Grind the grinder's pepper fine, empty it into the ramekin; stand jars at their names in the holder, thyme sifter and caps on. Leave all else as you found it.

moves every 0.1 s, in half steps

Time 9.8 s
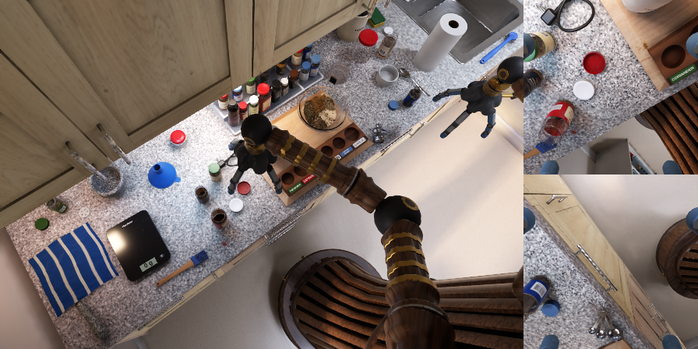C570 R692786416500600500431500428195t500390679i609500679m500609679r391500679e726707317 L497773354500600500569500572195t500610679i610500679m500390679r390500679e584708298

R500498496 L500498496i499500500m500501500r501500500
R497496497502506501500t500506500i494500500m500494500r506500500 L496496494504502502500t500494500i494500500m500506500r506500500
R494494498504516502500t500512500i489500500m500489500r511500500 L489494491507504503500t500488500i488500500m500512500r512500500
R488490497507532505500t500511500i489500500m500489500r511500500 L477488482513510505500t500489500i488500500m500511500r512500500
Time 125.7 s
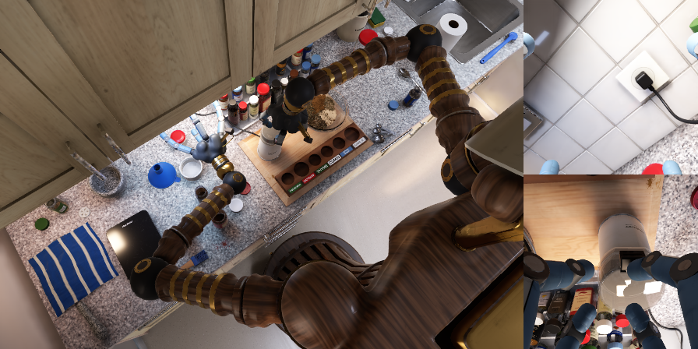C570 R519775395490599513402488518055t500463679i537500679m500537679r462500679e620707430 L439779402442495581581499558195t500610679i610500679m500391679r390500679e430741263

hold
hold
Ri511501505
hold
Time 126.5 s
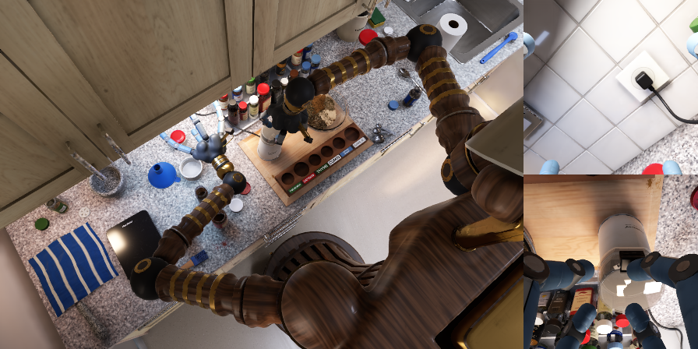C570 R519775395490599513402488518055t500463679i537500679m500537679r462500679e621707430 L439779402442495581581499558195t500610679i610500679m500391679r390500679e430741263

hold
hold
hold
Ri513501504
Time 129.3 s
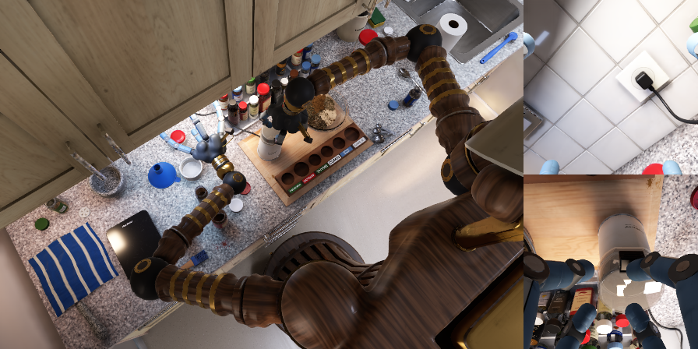C570 R519775395490599513402488518055t500463679i536500679m500537679r462500679e620707430 L439779402442495581581499558195t500610679i610500679m500391679r390500679e430741263

Ri511500504
Ri512500504
hold
hold
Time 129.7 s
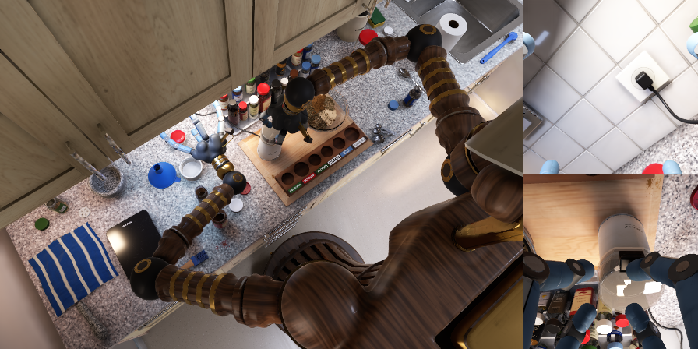C570 R519775395490599513402488518055t500463679i536500679m500537679r462500679e620707430 L439779402442495581581499558195t500610679i610500679m500391679r390500679e430741263

hold
hold
Ri512500504
hold
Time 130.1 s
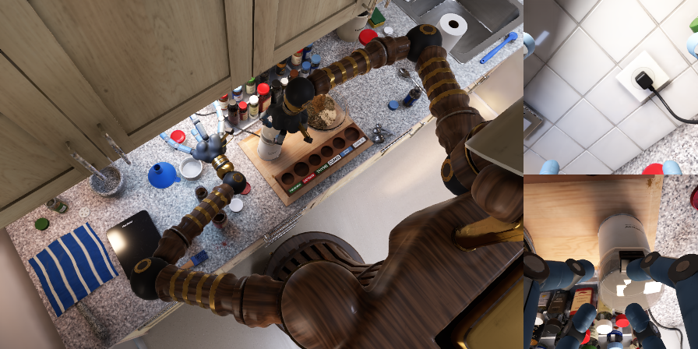C570 R519775395490599513402488518055t500463679i537500679m500537679r462500679e620707430 L439779402442495581581499558195t500610679i610500679m500391679r390500679e430741263

Ri513501503
hold
hold
hold
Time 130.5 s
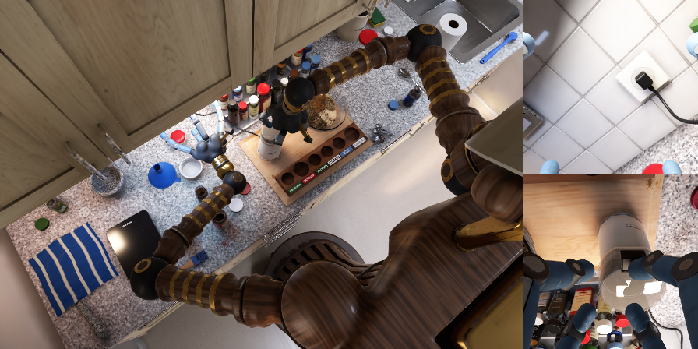C570 R519775395490599513402488518055t500463679i538500679m500537679r462500679e620707430 L439779402442495581581499558195t500610679i610500679m500391679r390500679e430741263

Ri511500504
hold
Ri510500504
hold
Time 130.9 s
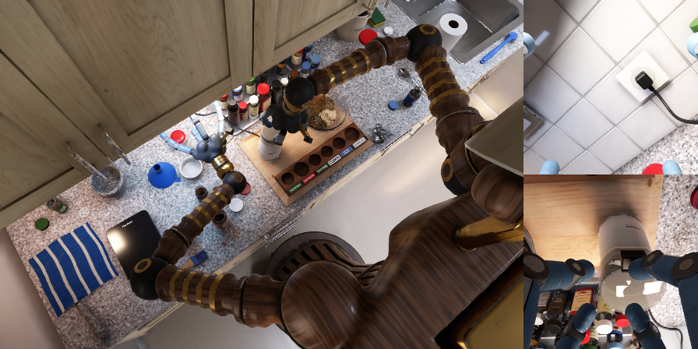C570 R519775395490599513402488518055t500463679i539500679m500537679r462500679e620707430 L439779402442495581581499558195t500610679i610500679m500391679r390500679e430741263

hold
Ri509500504
hold
hold
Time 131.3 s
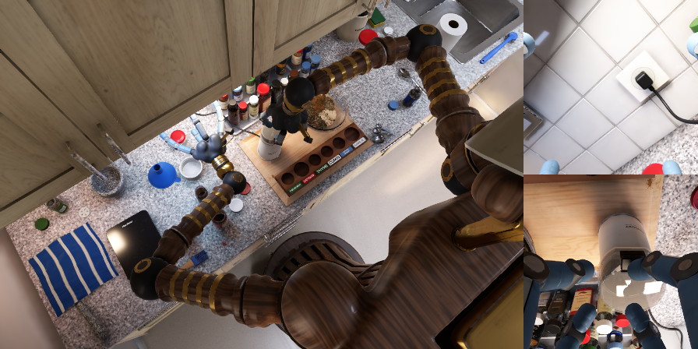C570 R519775395490599513402488518055t500463679i538500679m500537679r462500679e620707430 L439779402442495581581499558195t500610679i610500679m500391679r390500679e430741263

hold
hold
hold
hold
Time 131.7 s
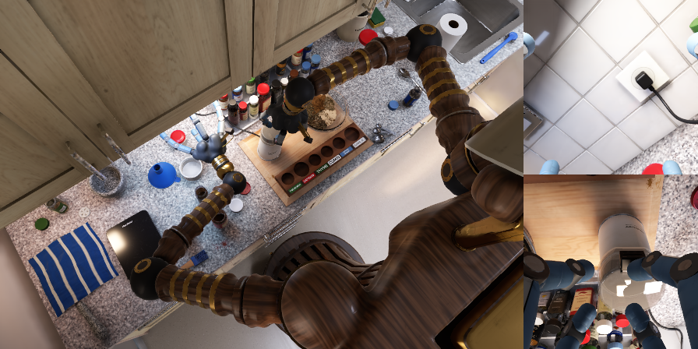C570 R519775395490599513402488518055t500463679i537500679m500537679r462500679e620707430 L439779402442495581581499558195t500610679i610500679m500391679r390500679e430741263

hold
hold
hold
hold
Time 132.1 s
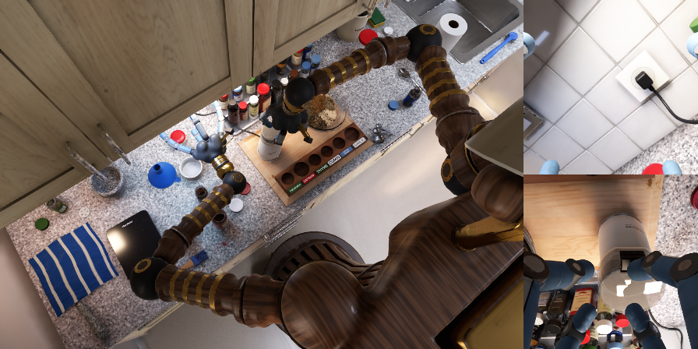C570 R519775395490599513402488518055t500463679i537500679m500537679r462500679e620707430 L439779402442495581581499558195t500610679i610500679m500391679r390500679e430741263

hold
hold
Ri510500505
hold
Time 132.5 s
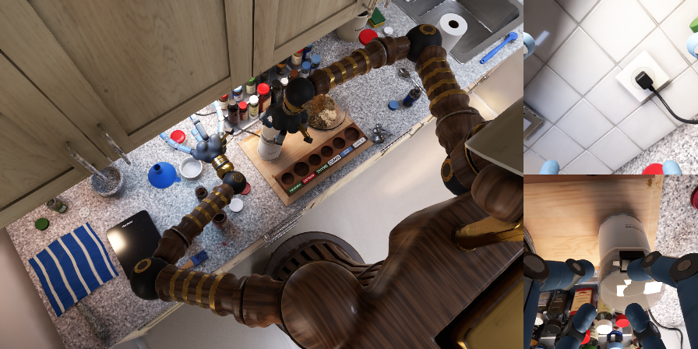C570 R519775395490599513402488518055t500463679i537500679m500537679r462500679e620707430 L439779402442495581581499558195t500610679i610500679m500391679r390500679e430741263

hold
hold
hold
Ri512500504
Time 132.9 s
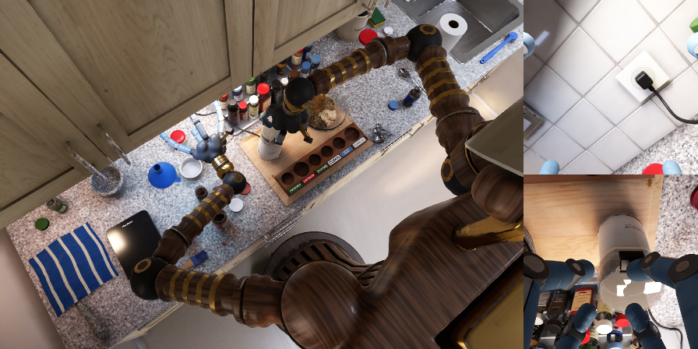C570 R519775395490599513402488518055t500463679i536500679m500537679r462500679e620707430 L439779402442495581581499558195t500610679i610500679m500391679r390500679e430741263

hold
hold
hold
hold
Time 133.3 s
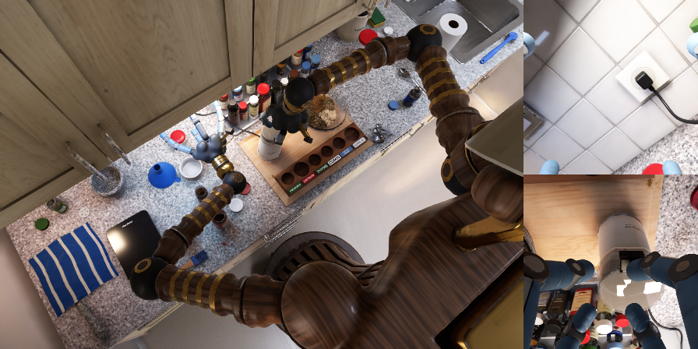C570 R519775395490599513402488518055t500463679i536500679m500537679r462500679e620707430 L439779402442495581581499558195t500610679i610500679m500391679r390500679e430741263

Ri513500503
hold
hold
hold
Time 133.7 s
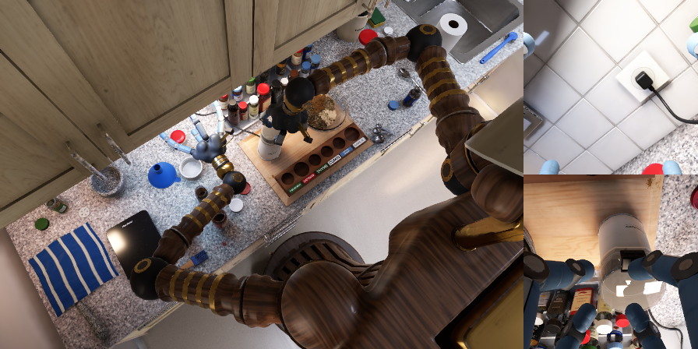C570 R519775395490599513402488518055t500463679i538500679m500537679r462500679e620707430 L439779402442495581581499558195t500610679i610500679m500391679r390500679e430741263

hold
hold
Ri510500504
hold
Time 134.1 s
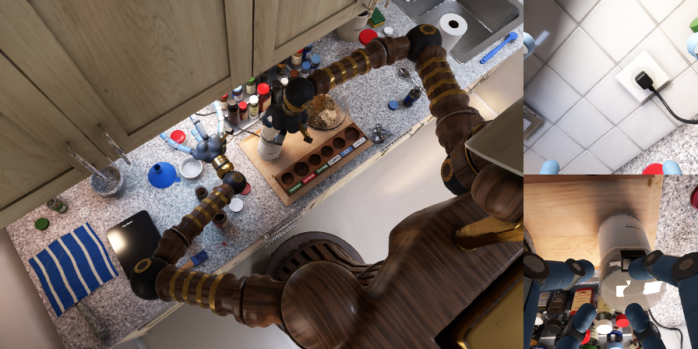C570 R519775395490599513402488518055t500463679i539500679m500537679r462500679e620707430 L439779402442495581581499558195t500610679i610500679m500391679r390500679e430741263

hold
Ri509500504
hold
hold
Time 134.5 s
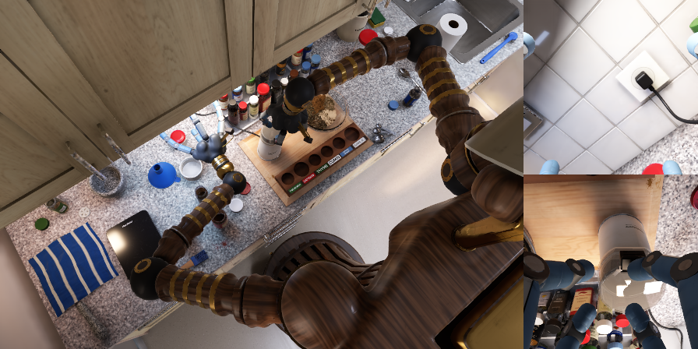C570 R519775395490599513402488518055t500463679i538500679m500537679r462500679e620707430 L439779402442495581581499558195t500610679i610500679m500391679r390500679e430741263

hold
hold
hold
hold
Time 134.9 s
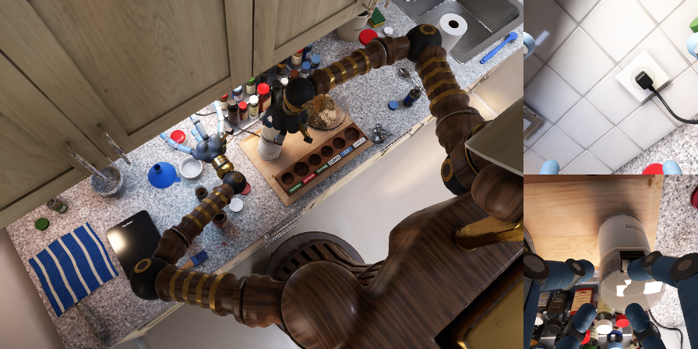C570 R519776395490599513402488518055t500463679i537500679m500537679r462500679e620707430 L439779402442495581581499558195t500610679i610500679m500391679r390500679e430741263

hold
hold
hold
hold
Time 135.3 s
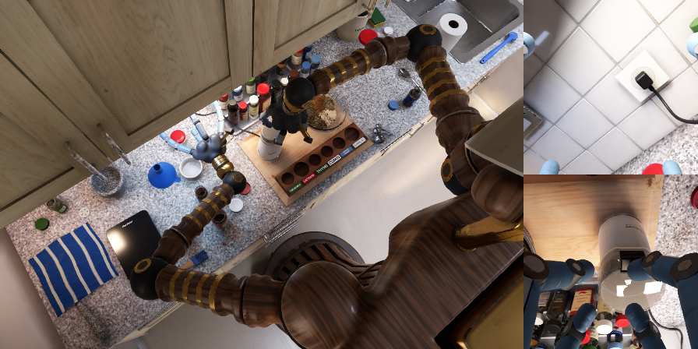C570 R519776395490599513402488518055t500463679i537500679m500537679r462500679e620707430 L439779402442495581581499558195t500610679i610500679m500391679r390500679e430741263

hold
Ri510499505
hold
hold
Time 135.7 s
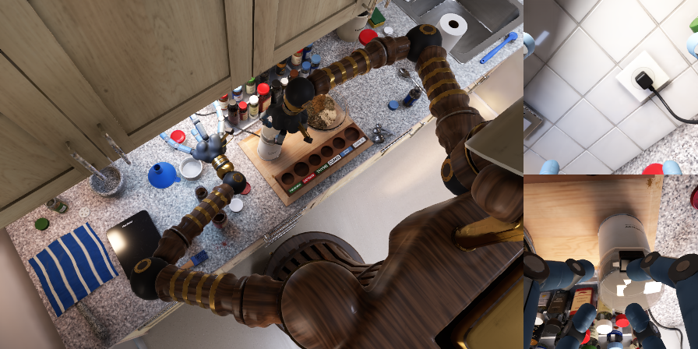C570 R519775395490599513402488518055t500463679i536500679m500537679r462500679e620707430 L439779402442495581581499558195t500610679i610500679m500391679r390500679e430741263

Ri511500504
hold
Ri512500504
hold
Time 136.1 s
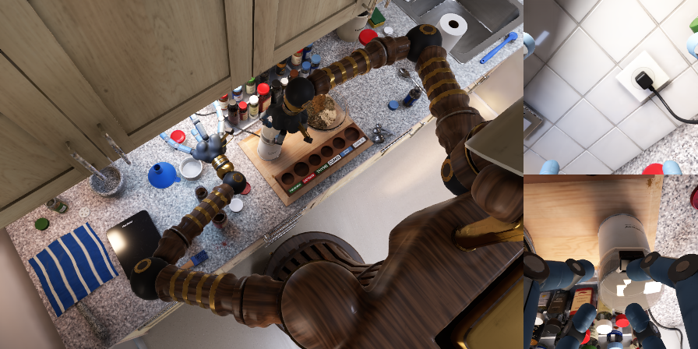C570 R519775395490599513402488518055t500463679i536500679m500537679r462500679e620707430 L439779402442495581581499558195t500610679i610500679m500391679r390500679e430741263

hold
hold
Ri512500504
hold
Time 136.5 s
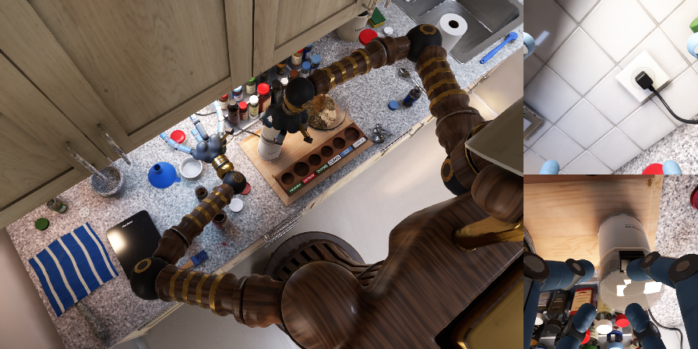C570 R519775395490599513402488518055t500463679i537500679m500537679r462500679e620707430 L439779402442495581581499558195t500610679i610500679m500391679r390500679e430741263

Ri513500504
hold
Ri513500503
hold
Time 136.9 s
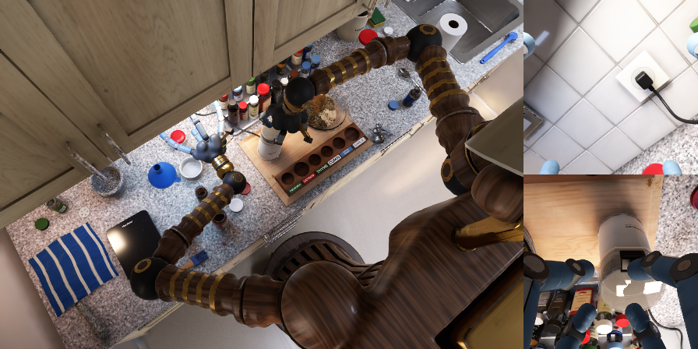C570 R519775395490599513402488518055t500463679i538500679m500537679r462500679e620707430 L439779402442495581581499558195t500610679i610500679m500391679r390500679e430741263

hold
hold
hold
Ri510500504
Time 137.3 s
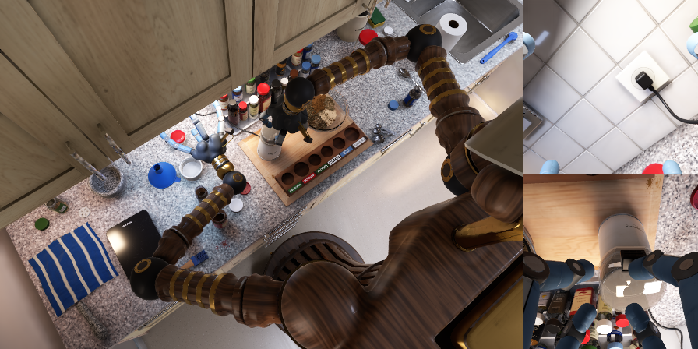C570 R519775395490599513402488518055t500463679i539500679m500537679r462500679e620707430 L439779402442495581581499558195t500610679i610500679m500391679r390500679e430741263

hold
hold
Ri509500504
hold
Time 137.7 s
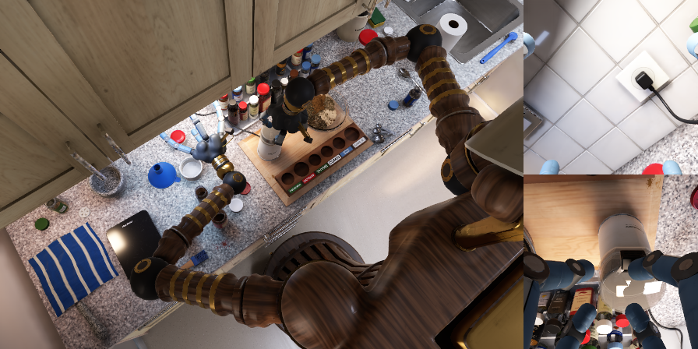C570 R519775395490599513402488518055t500463679i538500679m500537679r462500679e620707430 L439779402442495581581499558195t500610679i610500679m500391679r390500679e430741263

hold
hold
hold
hold
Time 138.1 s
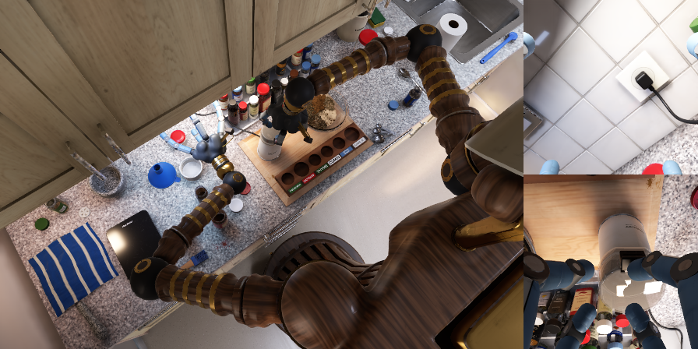C570 R519775395490599513402488518055t500463679i538500679m500537679r462500679e620707430 L439779402442495581581499558195t500610679i610500679m500391679r390500679e430741263

hold
Ri510499504
hold
hold
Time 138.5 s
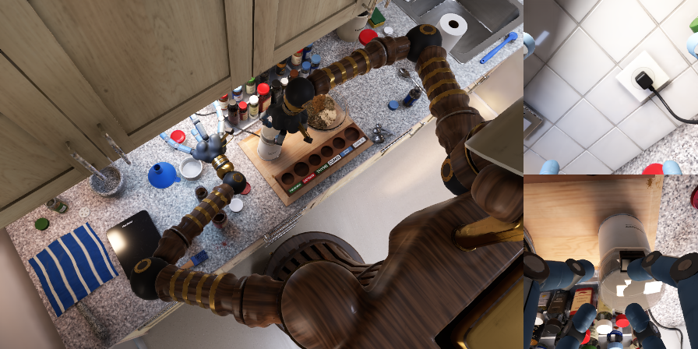C570 R519776395490599513402488518055t500463679i537500679m500537679r462500679e620707430 L439779402442495581581499558195t500610679i610500679m500391679r390500679e430741263

hold
Ri510500505
hold
hold
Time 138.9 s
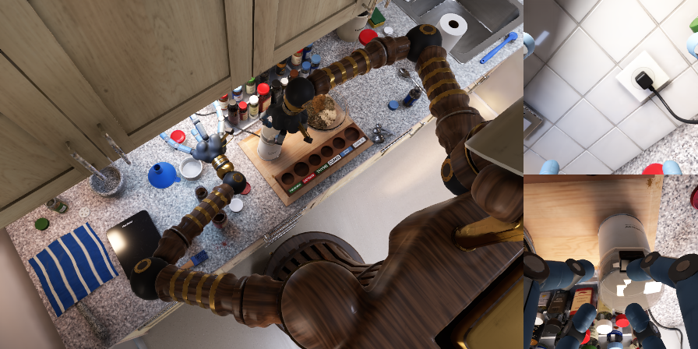C570 R519775395490599513402488518055t500463679i536500679m500537679r462500679e620707430 L439779401442495581581499558195t500610679i610500679m500391679r390500679e430741263

hold
hold
hold
Ri512500504
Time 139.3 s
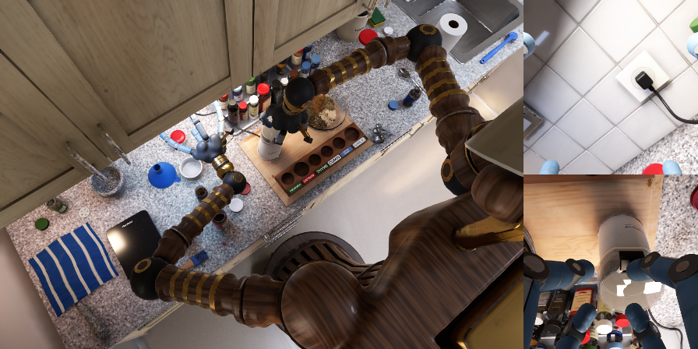C570 R519775395490599513402488518055t500463679i536500679m500537679r462500679e620707430 L439779402442495581581499558195t500610679i610500679m500391679r390500679e430741263

hold
hold
hold
hold
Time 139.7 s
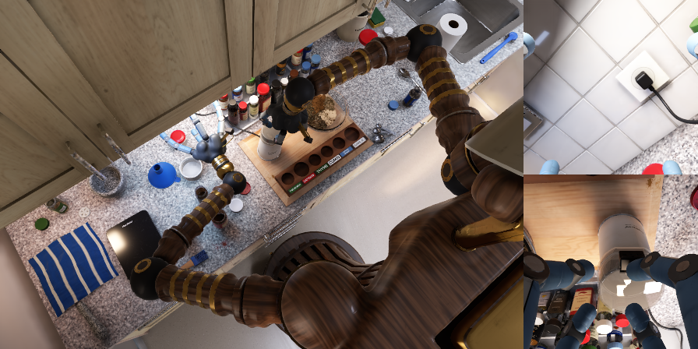C570 R519775395490599513402488518055t500463679i536500679m500537679r462500679e620707430 L439779402442495581581499558195t500610679i610500679m500391679r390500679e430741263

Ri512500503
Ri513500503
hold
hold
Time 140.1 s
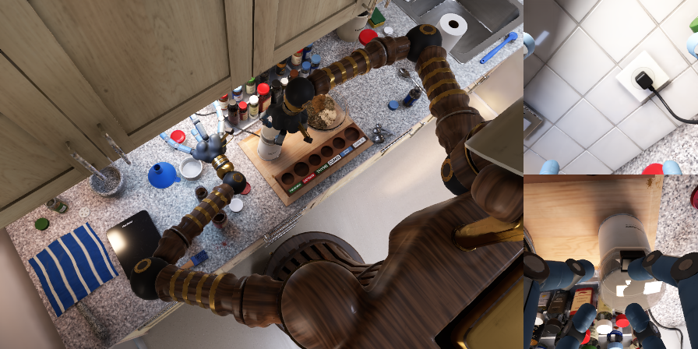C570 R519775395490599513402488518055t500463679i538500679m500537679r462500679e620707430 L439779402442495581581499558195t500610679i610500679m500391679r390500679e430741263

hold
hold
Ri510500504
hold
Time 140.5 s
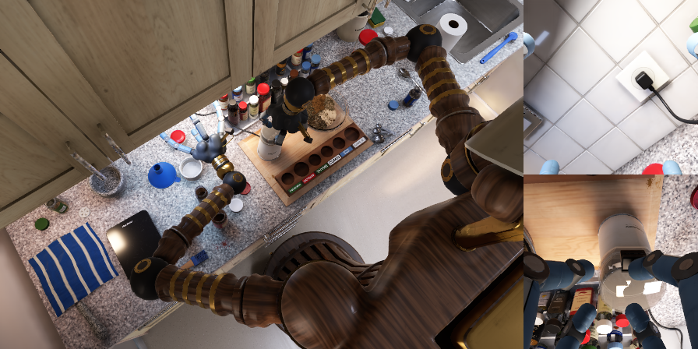C570 R519775395490599513402488518055t500463679i539500679m500537679r462500679e620707430 L439779402442495581581499558195t500610679i610500679m500391679r390500679e430741263

hold
hold
Ri509499504
hold
